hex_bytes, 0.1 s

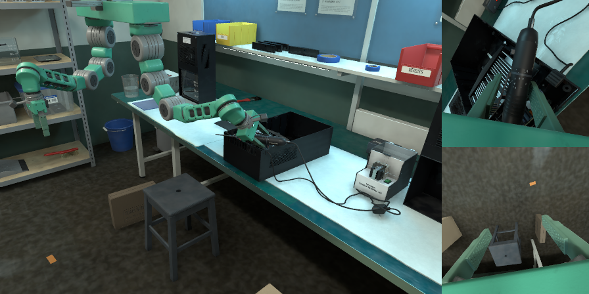R -781 556 1299, 0 100 0, -69 0 72, 104. L 183 541 1174, 64 69 34, -30 64 -71, 51. Base. Camera 1454, 0 44 90, 100 -1 0

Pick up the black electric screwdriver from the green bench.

8008008008008008000007F28017FE7FB7DE7FB833800800800
